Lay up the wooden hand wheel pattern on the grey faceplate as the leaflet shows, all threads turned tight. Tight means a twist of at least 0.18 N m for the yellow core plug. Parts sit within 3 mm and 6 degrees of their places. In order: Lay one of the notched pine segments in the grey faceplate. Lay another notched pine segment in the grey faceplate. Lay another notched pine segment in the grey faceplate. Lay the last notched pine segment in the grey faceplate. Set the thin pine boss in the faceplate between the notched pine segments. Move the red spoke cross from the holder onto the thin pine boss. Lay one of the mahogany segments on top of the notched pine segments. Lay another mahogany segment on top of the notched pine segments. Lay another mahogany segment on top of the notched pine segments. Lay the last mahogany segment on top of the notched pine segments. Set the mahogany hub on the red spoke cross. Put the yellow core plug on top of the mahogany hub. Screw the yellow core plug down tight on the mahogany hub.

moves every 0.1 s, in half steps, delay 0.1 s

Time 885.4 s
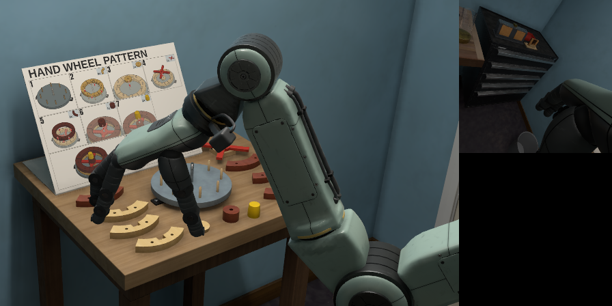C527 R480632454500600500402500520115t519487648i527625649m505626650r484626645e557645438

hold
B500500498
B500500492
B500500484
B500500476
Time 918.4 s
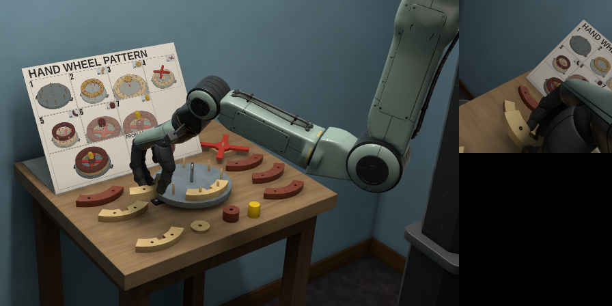C527 R472688581500600500419500558023t520534648i530575650m508576649r486551568e576643530

R535500547500464500500
R535500547500464500500
R533500547502464500500
R533500547502464500500
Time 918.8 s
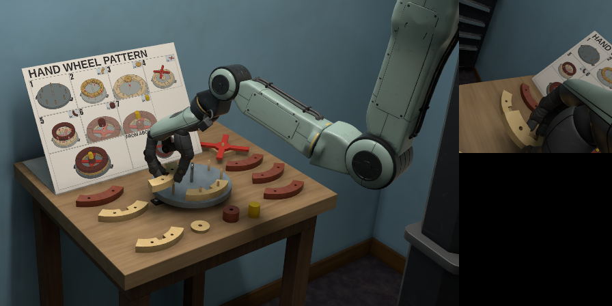C527 R479688591500600500406500533023t520534648i530575650m508576649r486552568e577642533

R533502545500464498500
R533500547500466498500
R533500547500466500500
R533500547500464500500
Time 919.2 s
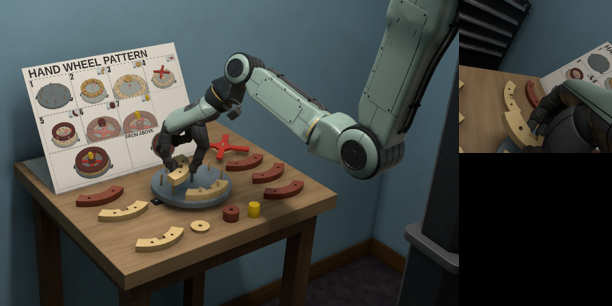C527 R487688601500600500400500506023t520534648i530575650m508576649r486552568e573641540

R533500547500464498500
R533500547500464498500
R535500545500464498500
R533498545500464498500
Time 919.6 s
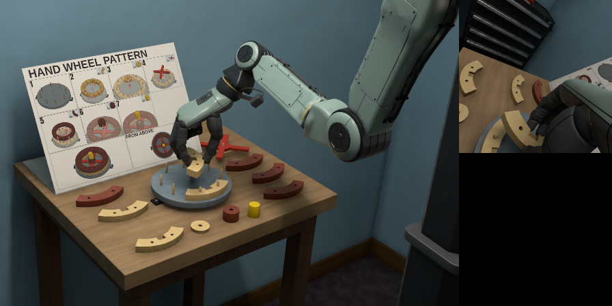C527 R494688612499600500402499478023t520534648i530575650m508576649r486552568e569638551

R533500545500464498500
R533504547500466500500
R531518543500470500500
R526528536500472498500
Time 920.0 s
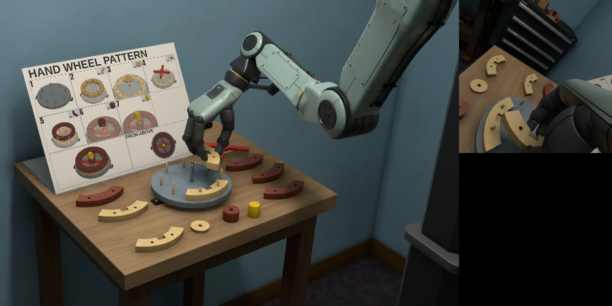C527 R501689622499600500412499453023t520534648i530575650m508576649r486552568e566633565

R516526522500480498500
R509518513500490498500
R504510504
R502502500502500500500
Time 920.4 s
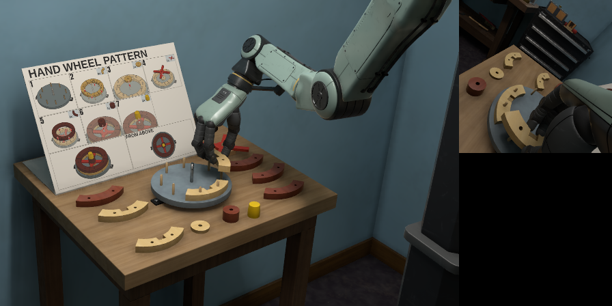C527 R505694627500600499420499439023t520534648i530575650m508576649r486552568e563628573

hold
hold
R496500500
R494502503500502498500
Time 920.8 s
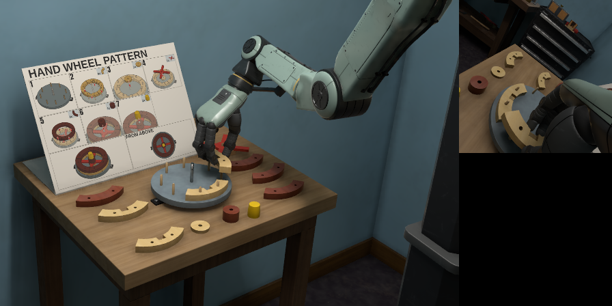C527 R506694627500600500420500439023t520534648i530575650m508576649r486552568e564629573

R494504503
R496508500
R498514500
R500520500
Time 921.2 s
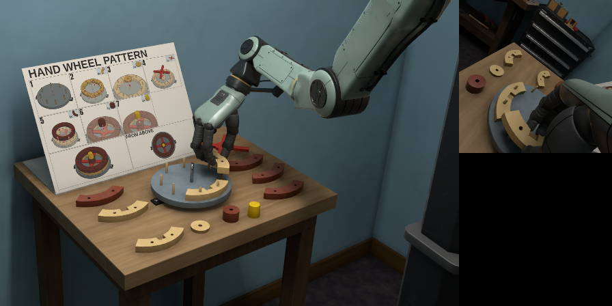C527 R505695628501600500420501440023t520534648i530575650m508576649r486552568e563628574

R500522500
R500522500
R500520500
R500518500
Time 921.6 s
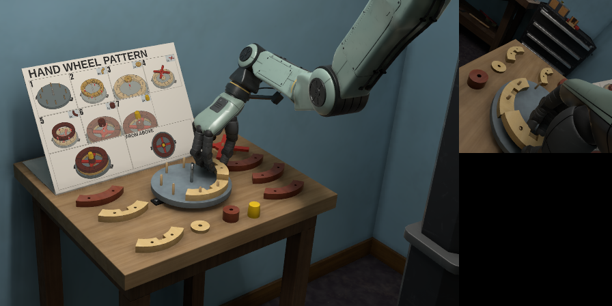C527 R505700628501600500420501440023t520534648i530575650m508576649r486552568e562627574

R500514500
R500508500
R500504500
hold
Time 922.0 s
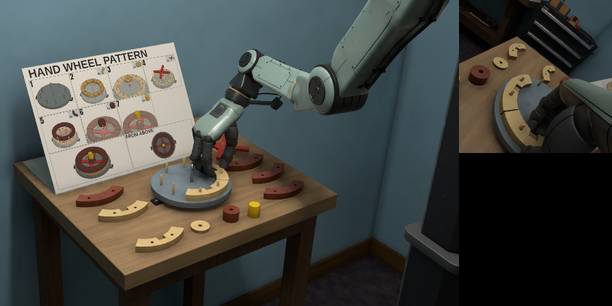C527 R505703628501600500420500440023t520534648i530575650m508576649r486552568e562627575

hold
R500502500498500500500t501516496i499492498m500493498
R500500500t499500500i500499500m500499500
Rt500499500i500501500m500501500
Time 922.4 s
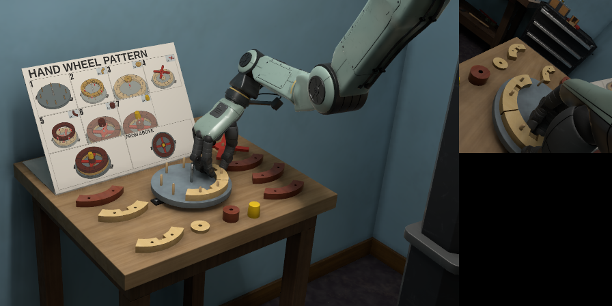C527 R505703628500600499420500440024t520533648i530575650m508576650r486552568e562627575

hold
Rt500500499i500501500m500501500
Ri500501500m500501500
Rt500496500i500505500m500505500r500500501
Rt500495500i500509499m500507499r500498505
Rt500496501i500507500m500505500r500499506
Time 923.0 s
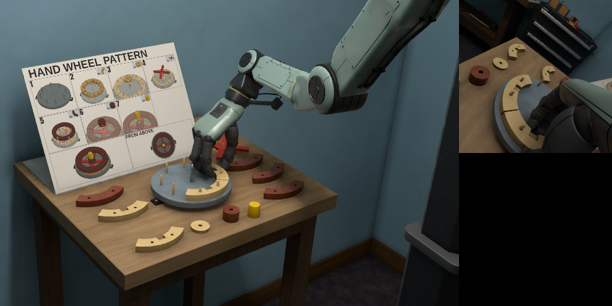C527 R505703628500600499420500440030t520530648i531578650m508579650r486552568e562627575

Rt500500501i500503500r500499506
R500498500t500501500r500499506
R500490500t500501500r500498505
R500478498r500499504
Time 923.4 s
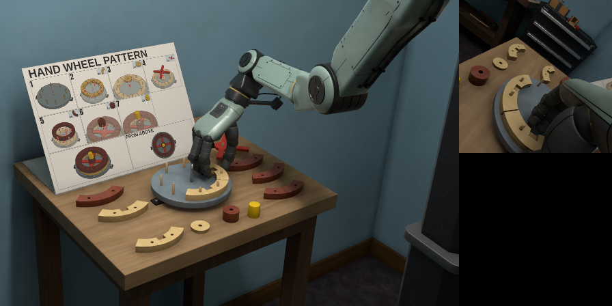C527 R505703628500600499420500440038t520527649i531585650m508584650r487550576e562627575

R497458490500496504500
R494444479503490506500
R488446463505482510500
R483458451506474516500
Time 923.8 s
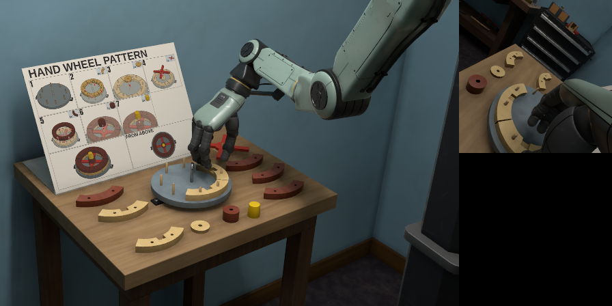C527 R504694626498600500422499437038t520527649i531584650m508584650r486549579e563629572

R480476446506470518500
R478492444508470517500
R478500442508470517500
R480500442510470517500
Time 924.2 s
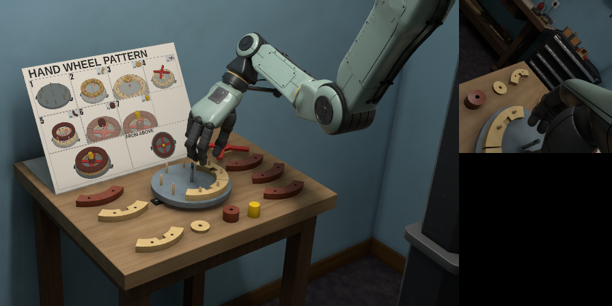C527 R499688614485599505437494422038t520527649i531584650m508584650r486549579e565633564

R480502442512470517500
R480502442512472517500
R478502440512472517500
R478502440514470515500
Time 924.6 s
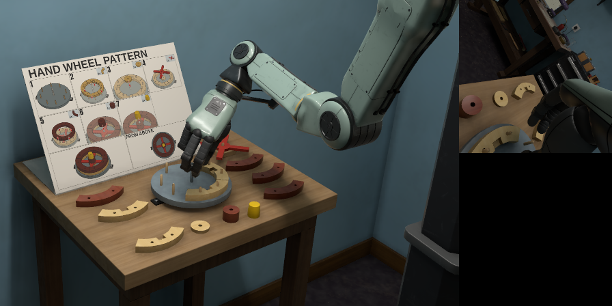C527 R494688602471595509457495410038t520527649i531584650m508584650r486549579e567637555

R476500440515470509500
R474500438515470505500
R474500438512470501500
R476502438512470497500
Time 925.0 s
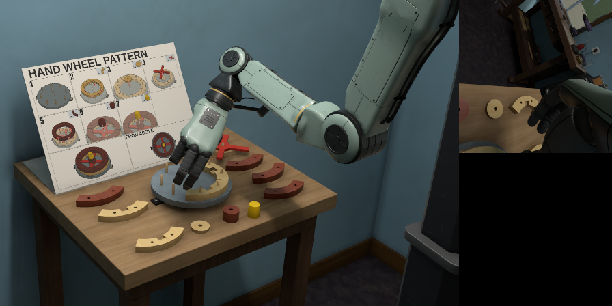C527 R488688588461591511480504402038t520527649i531584650m508584650r486549579e567639547

R474500438512470497500
R473500436510470497500
R474500438512470497500
R474502438512470497500
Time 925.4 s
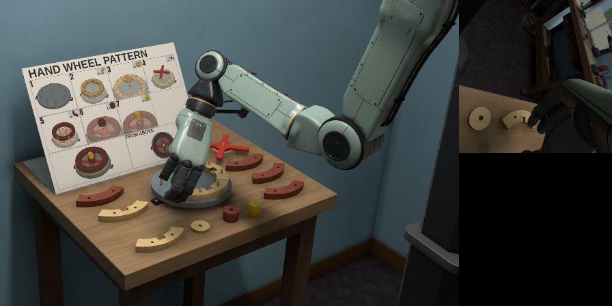C527 R483689574461591511503513401038t520527649i531584650m508584650r486549579e565639543

R474514438512470497500
R474526442510472497500
R479538454508478497500
R487544467506484497500
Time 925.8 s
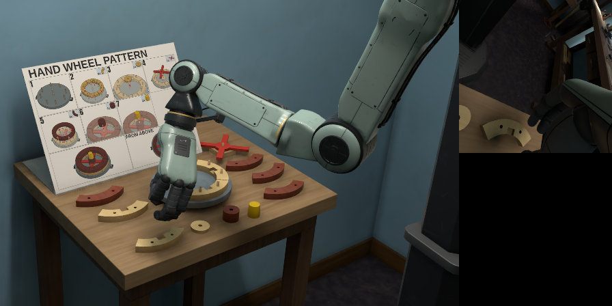C527 R477692560461591511526522406038t520527649i531584650m508584650r486549579e561639540

R494534481504490500500
R497520492
R500510498
hold
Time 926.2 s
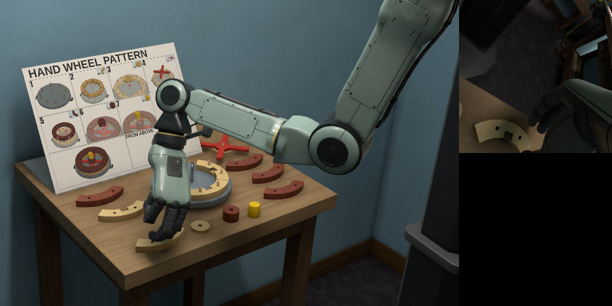C527 R475699555461591511533525409038t520527649i531584650m508584650r486549579e560639538

hold
R500500500497498494500
R498498500497498488500
R494498501494500481500
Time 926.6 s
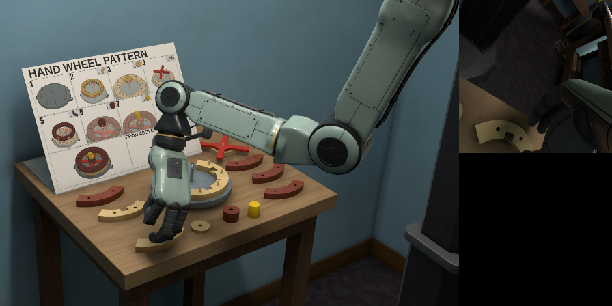C527 R475700555462592510534524409038t520527649i531584650m508584650r486549579e559639538

R494500501493500473500
R492504503493500471500
R494512503491500469500
R494520501491500471500
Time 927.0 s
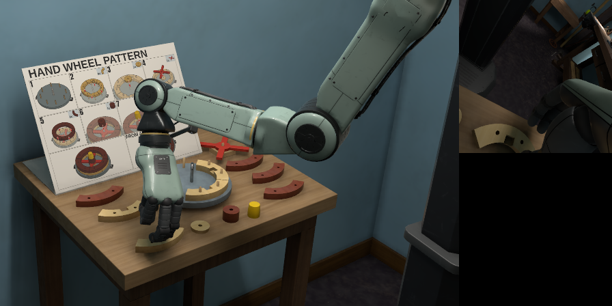C527 R474700555480598506538513408038t520527649i531584650m508584650r486549579e548634543

R494526501493500475500
R498528500496500482500
R500528502497500492500t500501500i500499500m500499500
R502522500t500505500i500495500m500496500
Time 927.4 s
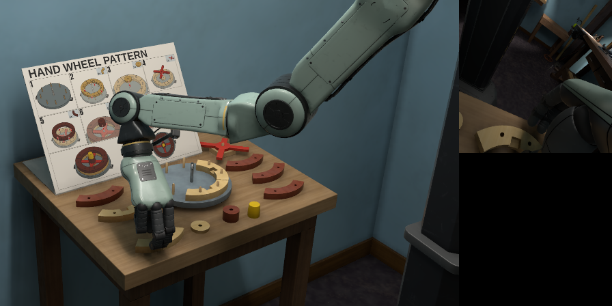C527 R474706555499600501539501408038t520527649i531584650m508584650r486549579e534626548

R500516500m500495500
R500508500500500500500t500505500i500495500m500495500
Rt500504500i500495500m500495500
Rt500504500i500495500m500495500
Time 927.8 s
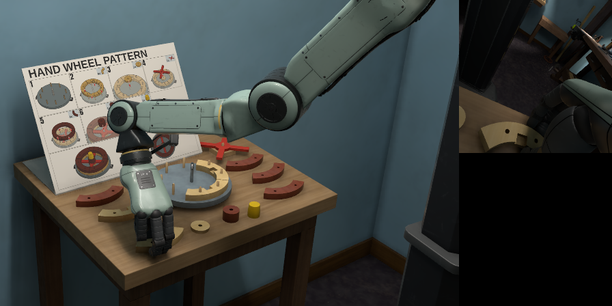C527 R474710555500600500539500408028t520532649i531579650m508579650r486549579e531624549

R500500500t499500500i500495500m500499500
Rt500508498i500496499m500496499
Rt502521494i499491497m499491496r500500497
Rt503532489i498487495m499486494
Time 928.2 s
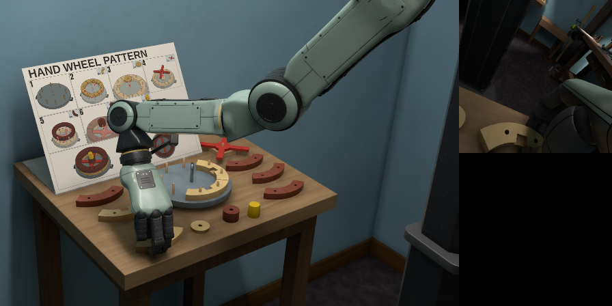C527 R474710555500600500539500408024t519533649i531575650m508577650r486549579e531624549

Ri498486495r500500496
R500498500t503531489i498484495m499485494r500500497
R500490500r500500497
R500478500r500500497
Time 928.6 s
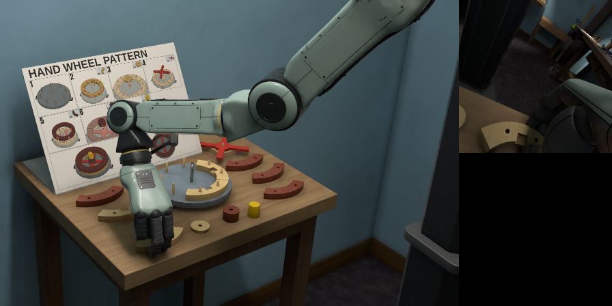C527 R474710555500600500539500408021t519536648i531575650m508576650r486549575e531624549

R500458504500506500500t504531489r500501497
R501442510500512500500
R502444518500520500500r500501497
R503456526500528500500
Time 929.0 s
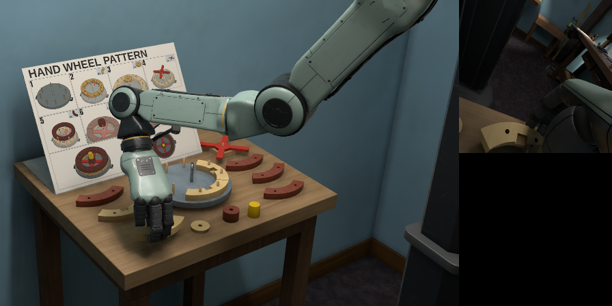C527 R474701556500600500535500406021t519535648i531575650m507576650r486550572e535627549

R501474530500534498500m500485494r500501497
R499490532500536498500
R497498532500536500500
R497500532500536500500
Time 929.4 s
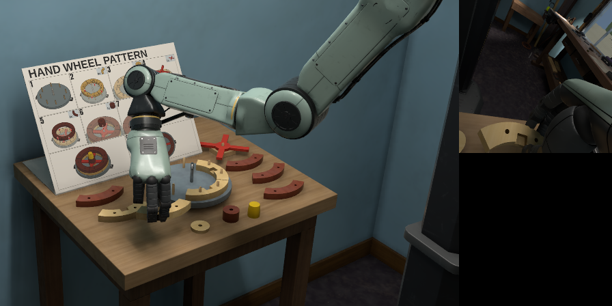C527 R474695563500600500512500401021t520535648i531575650m508576650r486551568e540629551

R499500532500536500500
R497500532500536500500
R495500533500536502500
R493500533500536502500
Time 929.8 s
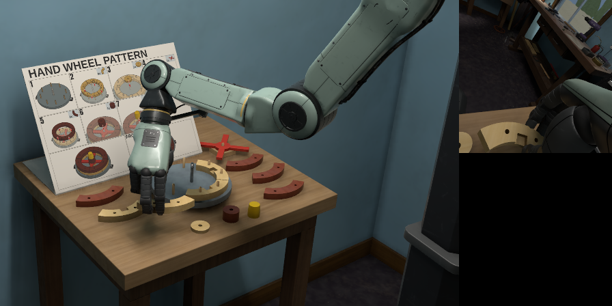C527 R474695570501600500483500401021t520535648i532575650m508576650r486551568e544630554

R495502533500536500500
R495500533500536500500
R495500533502536500500
R495500533502536502500
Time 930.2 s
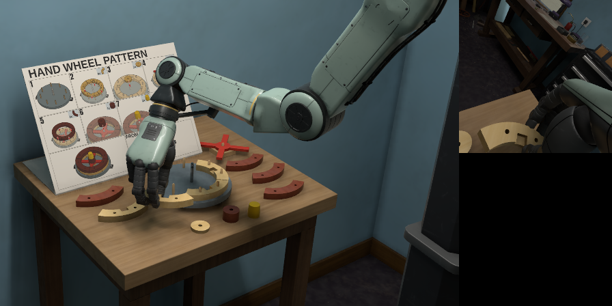C527 R472695577500600499457499410021t520535648i532575650m508576650r486551568e548631555

R497500530500536502500
R499500532500536500500
R499498532502536500500
R499500532502536500500
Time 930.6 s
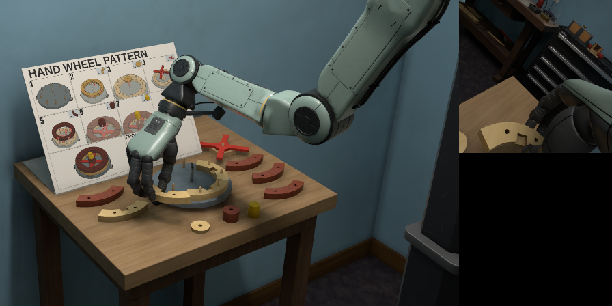C527 R471695584500600499433500426021t520535648i532575650m508576650r486551568e553633555

R501500530500536502500
R501500530500536502500
R503500532502536500500
R505500532502536500500
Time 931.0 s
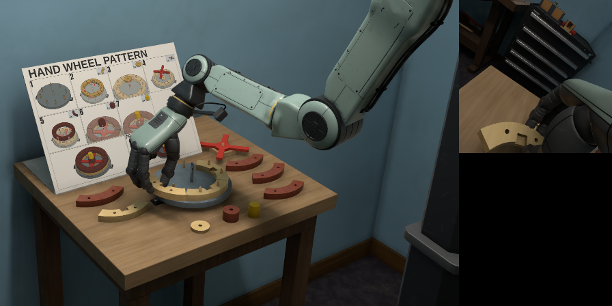C527 R471695592500600499415499447021t520535648i532575650m508576650r486551568e557635553

R503498530500536500500
R505500530500536500500
R507500531502536500500t505531488i497484494r500501499
R507500531502536500500
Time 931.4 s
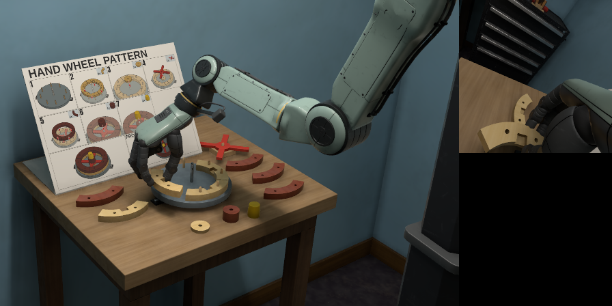C527 R472695598500600499404500473021t520535648i532575650m508576650r486551568e561637551

R507500529502536502500
R509500529500536502500
R509500529500536500500
R511500529502536500500
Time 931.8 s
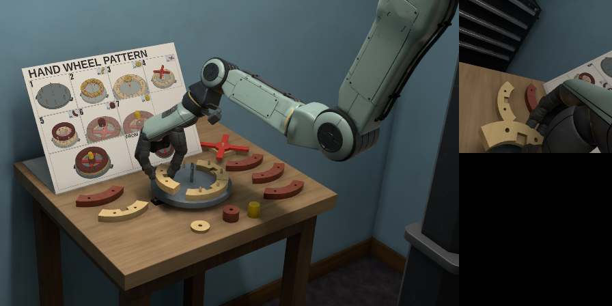C527 R474695605499600500400499501021t521536648i531575650m508576650r486552567e564638548

R511500531502536500500
R511500531500536500500
R513500529500536500500
R515500529502536500500
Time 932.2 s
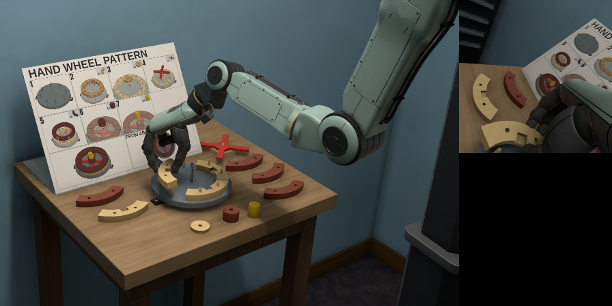C527 R476695612499600499404500529021t521536648i531575650m508576650r486552567e566639546

R515500529502536500500
R513500529502536498500
R513500531502536498500
R511498531502536500500
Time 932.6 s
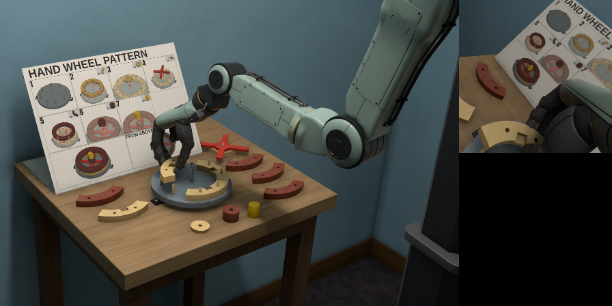C527 R479695619500600500416500555021t521536648i531575650m508576650r486552567e567639545

R511500529500536500500
R511500529500536500500
R509500529502536500500
R509500529502536498500
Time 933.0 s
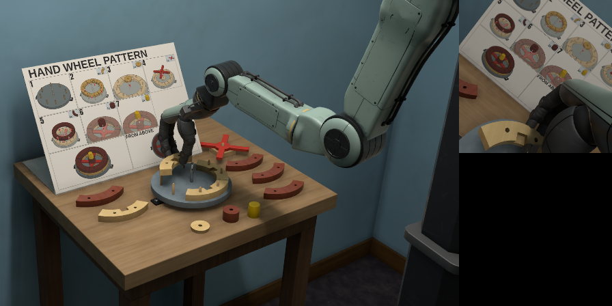C527 R482695626499600500435500576021t521536648i531575650m508576650r486552567e566639545

R507500529500534498500
R505498528500530500500
R504498520502522500500
R505500510502514500500t503530489
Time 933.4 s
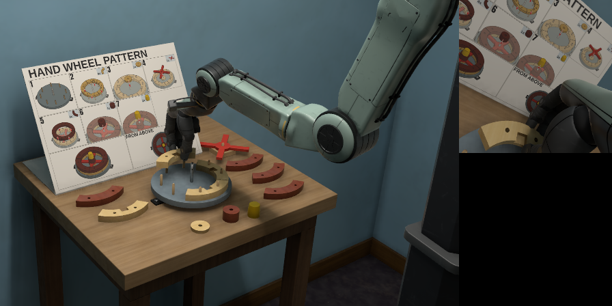C527 R483695633499600500457500590021t521536648i531575650m508576650r486552567e563638548

R502500504
R500500502500502498500
hold
hold
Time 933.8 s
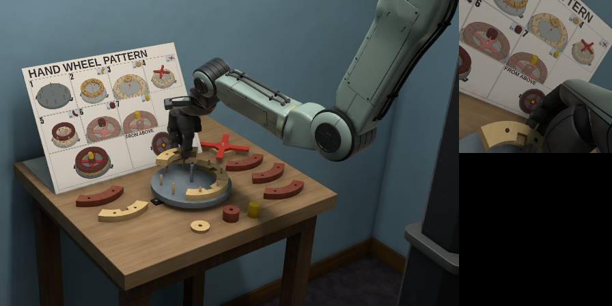C527 R484695634500600500463500593021t520536648i531575650m508576650r486552567e562638548

R500500500502500502500
R502504498
R502510498
R500514500
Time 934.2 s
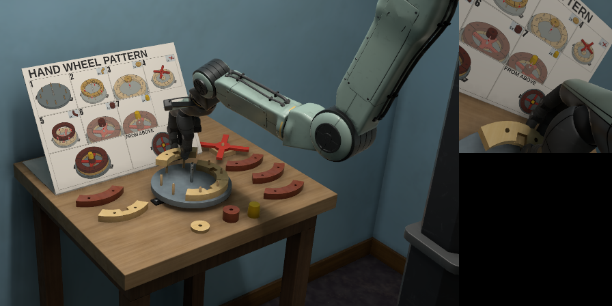C527 R484695634499600501463499593021t520536648i531575650m508576650r486552567e562638548

R500514502
R500510500
hold
hold
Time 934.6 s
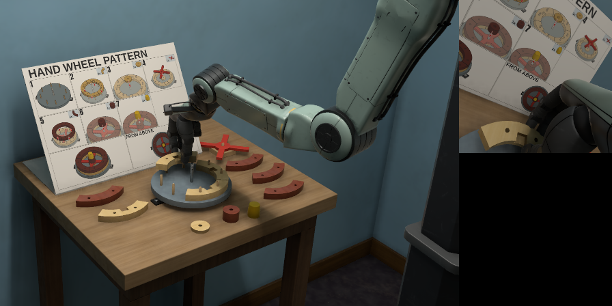C527 R484698634499600501463499593021t520536648i531575650m508576650r486552567e562638548

hold
R500506500
R500512500
R500518500
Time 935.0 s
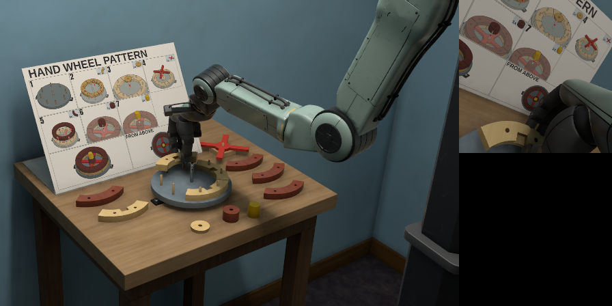C527 R484699634499600501463499593021t520536648i531575650m508576650r486552567e562638548

R500522500
R500520500
R500514500
Ri497483493
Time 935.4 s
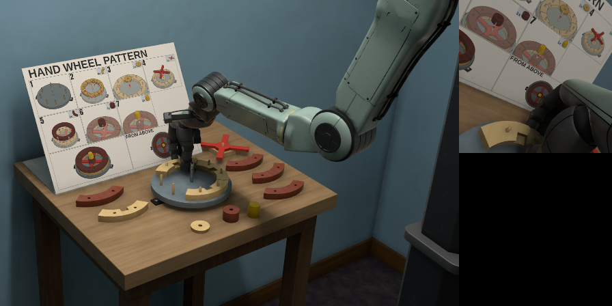C527 R484703634500600501463499593021t520536648i531575650m508576650r486552567e562638548

R500502500
hold
hold
Rt501516496i498491498m500492497
R500500500t500499500i500499500m500499500
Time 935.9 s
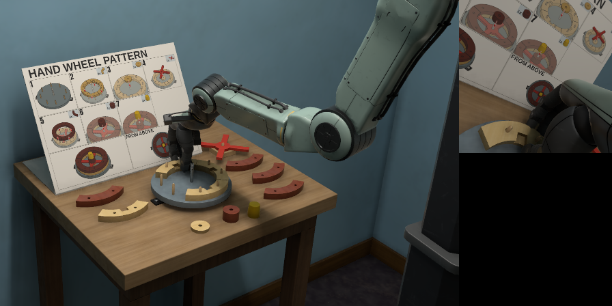C527 R484703634499600501463499593021t520536648i531575650m508576650r486552567e562638548

Ri500501500m500501500
hold
Rt500500499i500501500m500501500
Ri500501500m500501500
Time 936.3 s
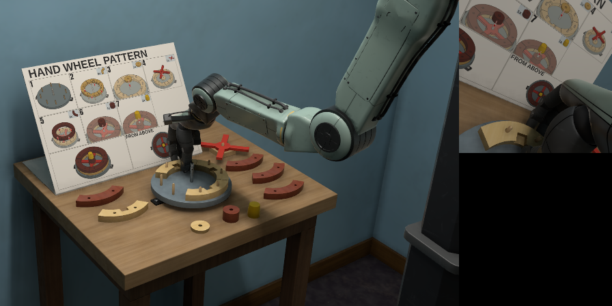C527 R484703634499600501463499593025t520533649i531577650m508578650r486552567e562638548

Rt500496500i500505500m500505500r500500501
Rt500493500i500508499m500508499r500498506
Rt499493501i500505500
Rt499494501m500503500r500499506
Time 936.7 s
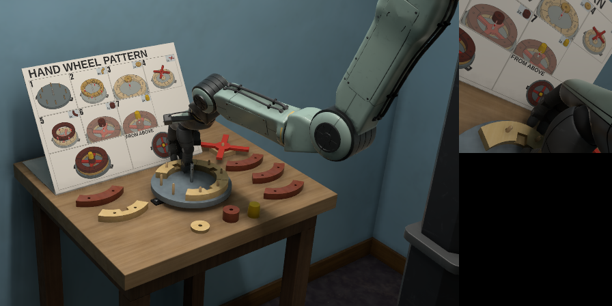C527 R484703634499600501463499593036t520529648i531583649m508584650r486550571e562638548

R500498500i500500501r500499506
R500488500r500499506
R500476496502500502500t500501500
R492460485502498504500t500502500
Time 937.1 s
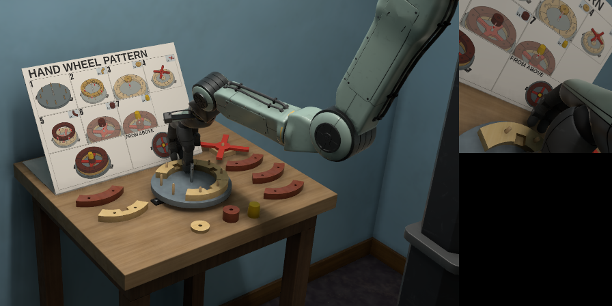C527 R484702634499600501463499593041t519525649i531584650m508585650r487549578e562638548

R482452466503496508500t500503500
R470464443505494514500
R458482422508492517500
R453494410510490519500r500500501
